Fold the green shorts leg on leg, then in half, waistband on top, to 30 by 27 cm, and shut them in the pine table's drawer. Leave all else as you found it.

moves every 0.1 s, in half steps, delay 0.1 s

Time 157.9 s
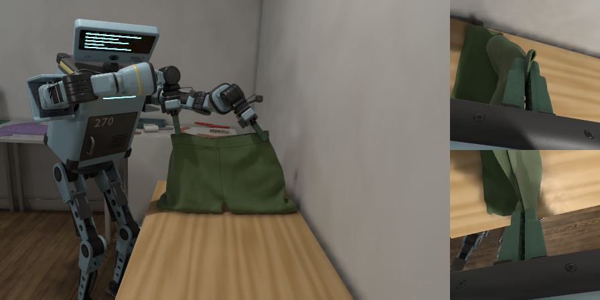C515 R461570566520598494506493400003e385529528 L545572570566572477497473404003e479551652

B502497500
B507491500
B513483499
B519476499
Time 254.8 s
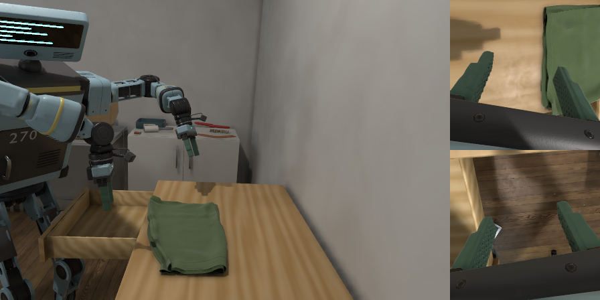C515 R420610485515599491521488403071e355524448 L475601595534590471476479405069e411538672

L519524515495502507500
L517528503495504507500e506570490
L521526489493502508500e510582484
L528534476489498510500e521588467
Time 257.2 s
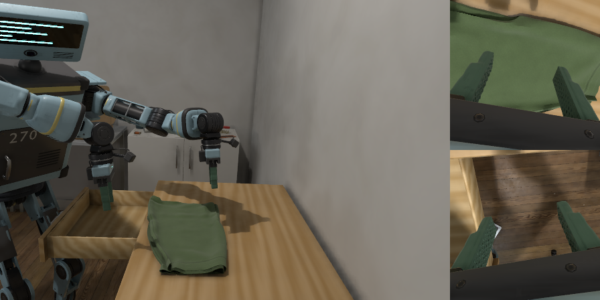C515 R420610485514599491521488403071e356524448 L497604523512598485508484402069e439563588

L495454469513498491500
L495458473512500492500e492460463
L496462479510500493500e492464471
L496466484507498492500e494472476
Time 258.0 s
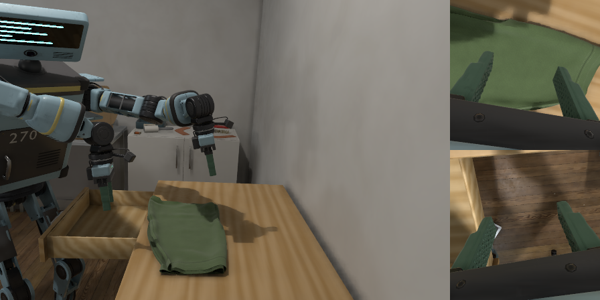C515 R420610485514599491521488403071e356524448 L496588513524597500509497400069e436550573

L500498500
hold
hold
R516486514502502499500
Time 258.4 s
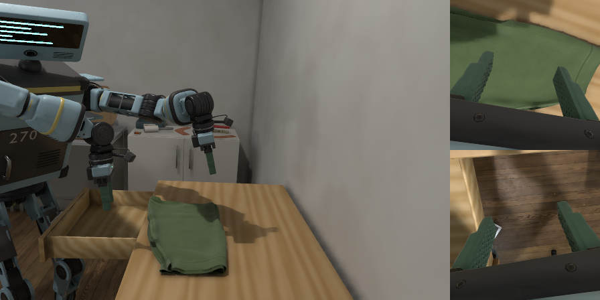C515 R420610485514599491521488403071e356524448 L496587512524597500509498400069e436549572

R533472530504504495500
R540468538506506495500
R540468538504506495500
R539468536504504495500
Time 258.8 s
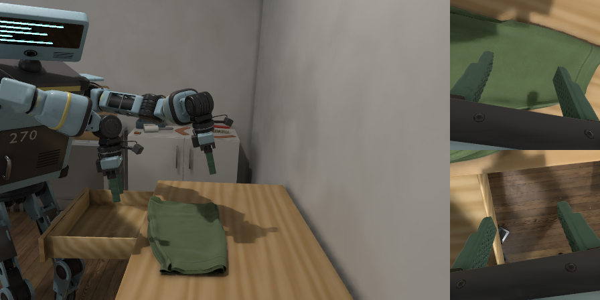C515 R427604491517598494517491402071e358523452 L496587512524597500509498400069e436549572

R541468535506504495500
R540468534506506495500
R539468536504506495500
R539468536504504495500
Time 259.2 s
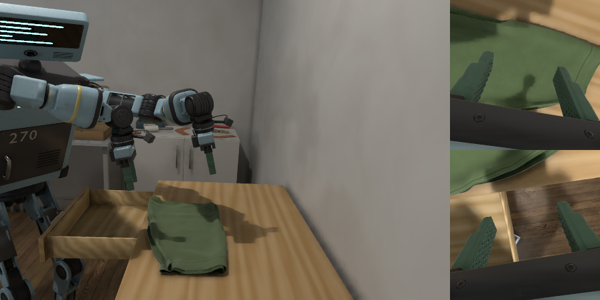C515 R435597499520598497513494401071e362523458 L496587512524597500509498400069e436549572

R539468536506504495500
R540468534506506495500
R537470533504504495500
R522482520503502496500
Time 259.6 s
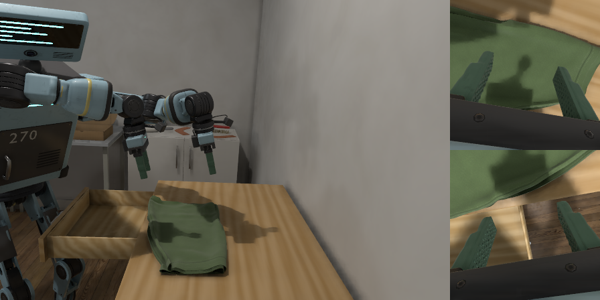C515 R444590507523597500510498400071e366523465 L496587512524597500509498400069e436549572

hold
hold
hold
R500500500
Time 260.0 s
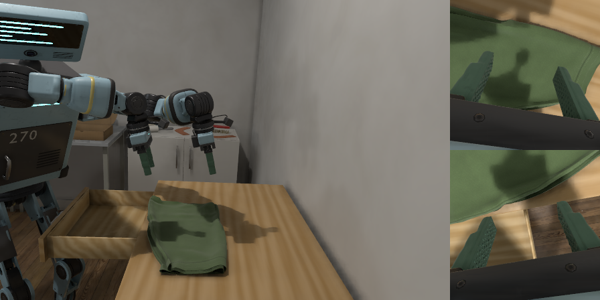C515 R446589509524597501509499400071e367523468 L496587512524597500509498400069e436549572

L500502500
R500510500501500502500e503510501 L500512500e502514499
R500526500e508530494 L500528500501500502500e505536497
R500542500e511552486 L500544500e511556499
R500548500e510558484 L500550500e513564503
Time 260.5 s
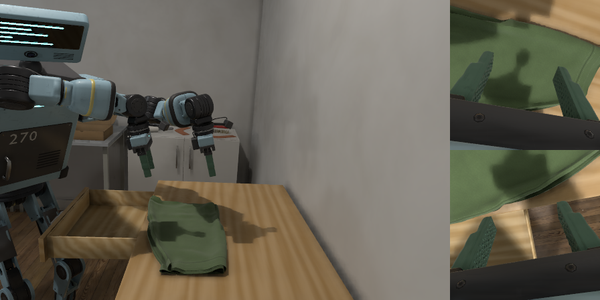C515 R446591509524597501509499400071e368526467 L495591512523597501509498400069e436552571

R500544500500500500500e509552486 L500544500e511556503
R500536500e506544490 L500536500500500500500e510546502
R500534500e506544490 L500534500e510546502
R500536500e506546490 L500534500e510548502
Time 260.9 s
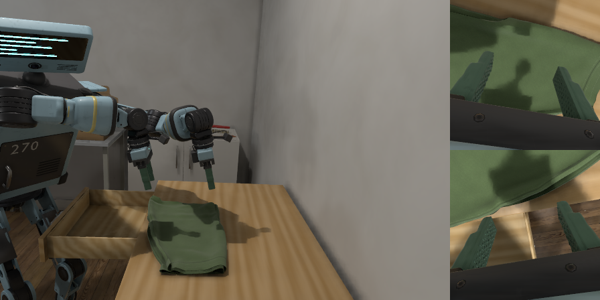C515 R446601509523597501509499400071e370538464 L496601512523597501509499400069e438565572

R500538500e506548490 L500536500e507550501
R500534500e505544493 L500534500e507546501
R500534500e505544493 L500534500e507544501
R500536500e505546493 L500536500e507546501
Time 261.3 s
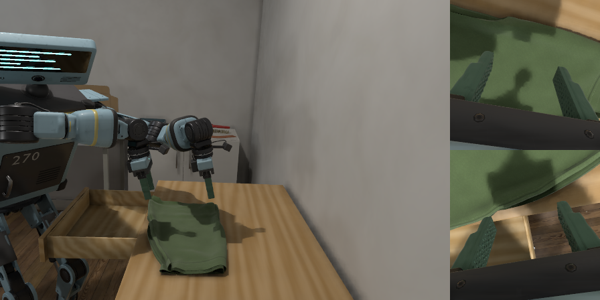C515 R446610509523597501509499400071e371548462 L495609512523597501509499400069e440576573

R500540500e505550493 L502538499e507548501
R500542500e505554493 L500542500e504552500
R500540500e505550493 L500538500e504548500
R500540500e505550493 L500538500499500498500e505548502
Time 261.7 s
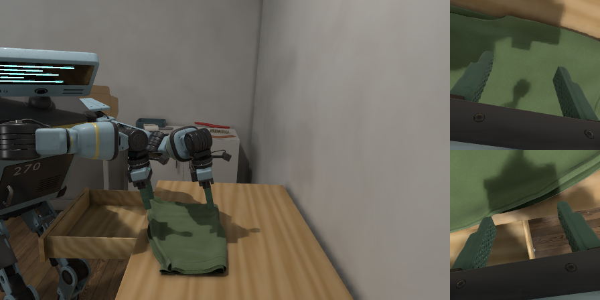C515 R446618509524597501509499400071e372559460 L496617512523597501509499400069e441587573

R500534500e505548493 L500534500e505544502
R500526500499500498500e505544493 L500526500e506538499
R500514500e504534494 L500512500e505526497
Re502518499 Le501512497
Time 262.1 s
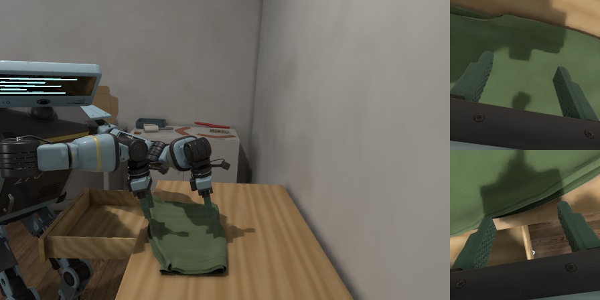C515 R446626509524597501509499400071e373570459 L496625512524597500509498400069e443596573

hold
hold
hold
hold
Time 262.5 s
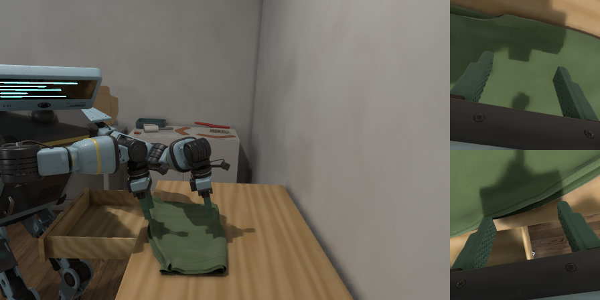C515 R446626509524597501509499400071e374572458 L495625512524597500509498400069e443598573

R504516503 L505518497501500502500
R508532503499500503500 L512534496500500504500
R512538501 L516542496501500506500
R512536501499500503500 L516542496499500507500
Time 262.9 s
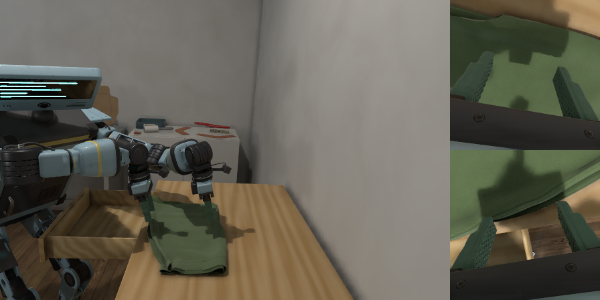C515 R446629509524597501509498400071e374574459 L497628512522597501509498400069e442598572

R510534502 L512540494499502507500
R510534502501500502500 L513538495501500506500
R510536502 L513538495501500506500
R510534502499500503500 L513536495498500505500
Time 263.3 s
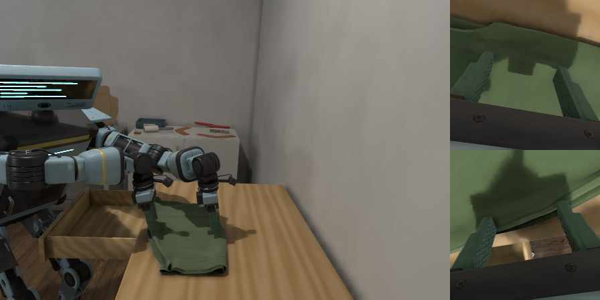C515 R449637509522598501509498400071e376578462 L500637511517599501509499400069e440597567

R505520502 L507524496499500503500
R501506502500500500497
hold
hold
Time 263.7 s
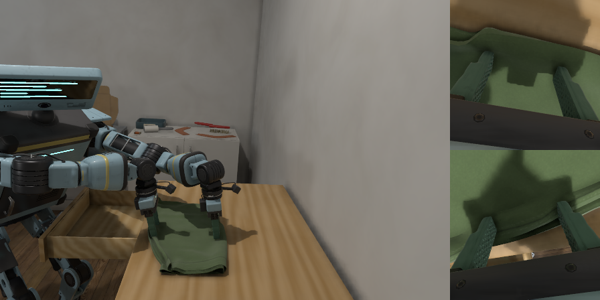C515 R450641510521598500509498400068e377581464 L502642510514599501509499400069e439595563

hold
hold
R500502500 L500502500
R502506499500500500503 L503506501
R502508499 L503508501
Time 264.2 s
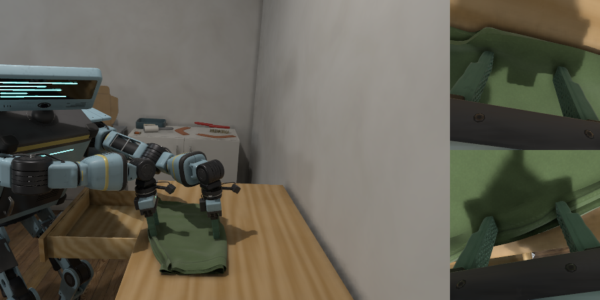C515 R450642510521598500509498400068e377581464 L502643510514599501509499400069e439596563

R503510501 L502508499
R503510501500500500497 L500510500
R502510499 L502510499
R502510499 L503510501
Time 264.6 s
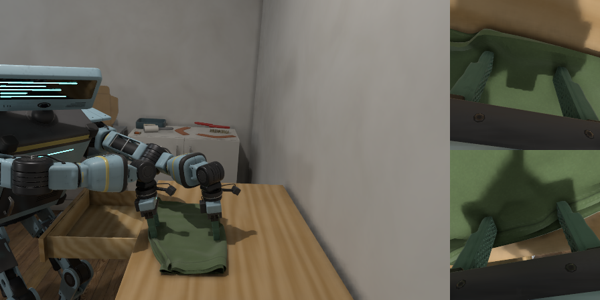C515 R451643510521598501509499400068e377582464 L502644510514599501509499400069e438596563

L503510501
R502510499498502501495 L503510501500500500493
hold
R501510497498500501500 L503512501
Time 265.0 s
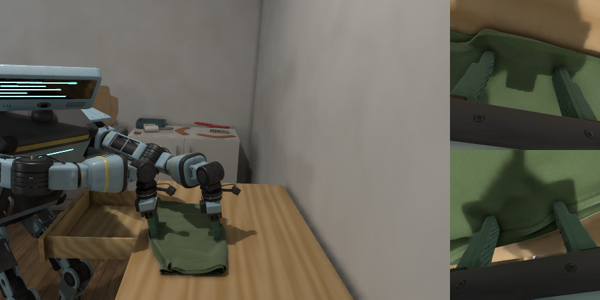C515 R451643510521598501509499400063e377582464 L502644510515599500509499400063e438596563

hold
R501510497498500501494 L503512501501500502494
hold
hold
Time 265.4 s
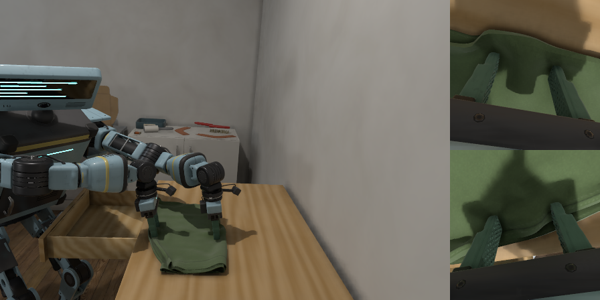C515 R451643510521598501509499400057e377582464 L502644510514599500509499400057e438595562

R501512497 L501510502
R501512497498500501493 L501512502500500500494
hold
hold
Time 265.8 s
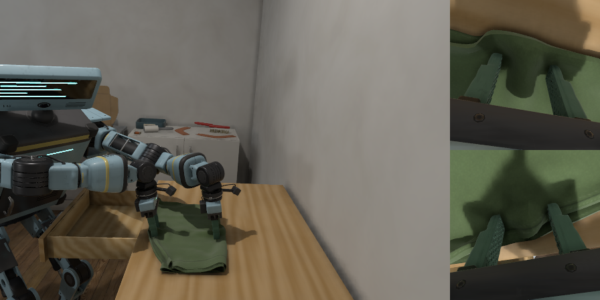C515 R451643510521598501509500400051e377582464 L502644510515599500508499400052e438596563

R502510495
R502510495498500501494 L501512502501500502493
hold
hold
R501512497
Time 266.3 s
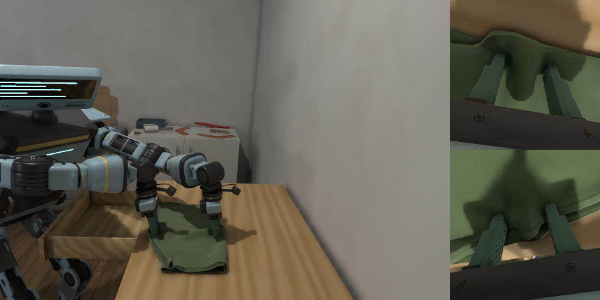C515 R451643510521598502509500400045e377582464 L502644510514599500508499400045e438596562

R501510497497502499493 L503512501500498500494
hold
R501512497498500501500
hold
R500512496498500501494 L501512502501500502493
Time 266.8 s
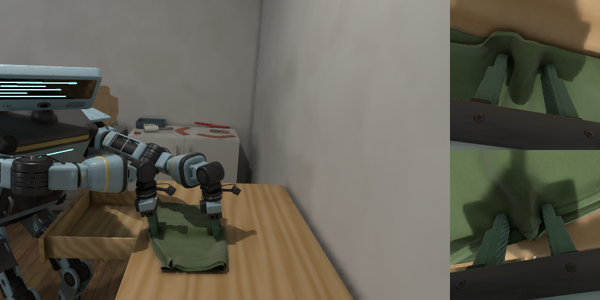C515 R451643510521598501509499400039e377582464 L502644510515599500509499400040e438596563

hold
hold
hold
R501510497498500501493 L502512499500500500494
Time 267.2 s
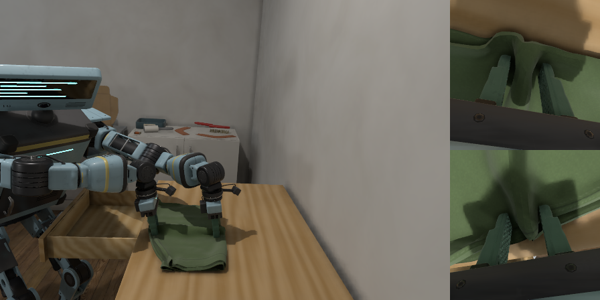C515 R451643510521598501509499400033e377582464 L502644510514599500509499400033e438595562

hold
R501512497
hold
R501512497499500503494 L501512502501500502493
hold
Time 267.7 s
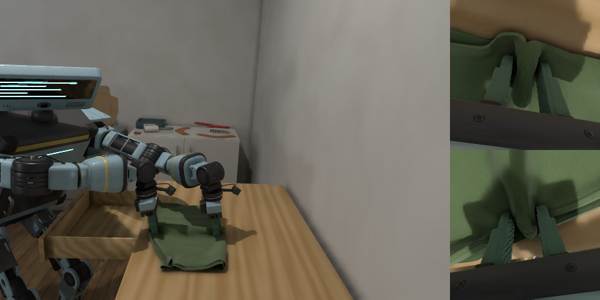C515 R451643510521598501509499400027e377582464 L502644510515599500509499400028e438596563

R501510497 L502512499
hold
R501512497498500501493 L500512500500500500493
hold
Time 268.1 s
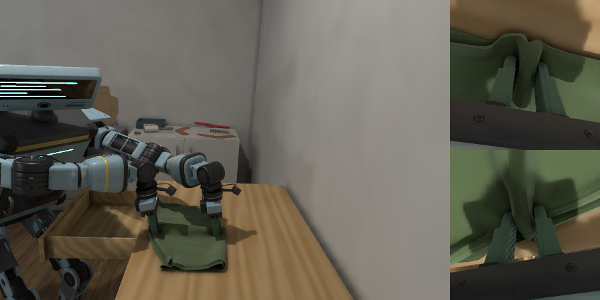C515 R451643510521598501509499400022e377582464 L502644510514599501509499400022e438595562

hold
hold
R501510497500500500493 L501512502501500502493
hold
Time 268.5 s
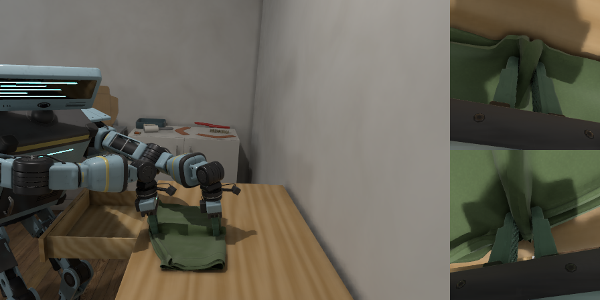C515 R451643510521598500509499400016e377582465 L502644510515599500509499400016e438596563

R500512500
hold
R500512500501500502494 L500512500501500502494
hold
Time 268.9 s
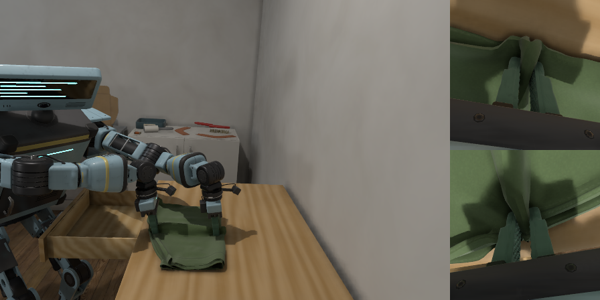C515 R451643510521598501509499400009e377582464 L502644510514599500509499400011e438595563

hold
L502512499500500500500
R500510500498500501495 L502512499500500500494
L501512502
R501512497
